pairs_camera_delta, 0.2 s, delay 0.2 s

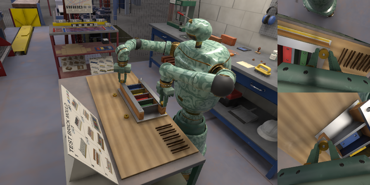R -114 -84 1226, -5 84 55, 100 9 -4, 28. L 143 61 1031, -4 84 54, 44 50 -74, 28. Base. Camera 1564, 5 -84 -54

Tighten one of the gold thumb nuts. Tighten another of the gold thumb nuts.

R: position x=+0 y=+0 z=+1 rotation rx=-0.2 ry=+0.6 rz=+0.2 grip=+11 | L: position x=-1 y=-1 z=+1 rotation rx=-0.2 ry=+0.2 rz=+0.6 grip=+11 | base forward=+0 left=+0 turn_left=+0.0
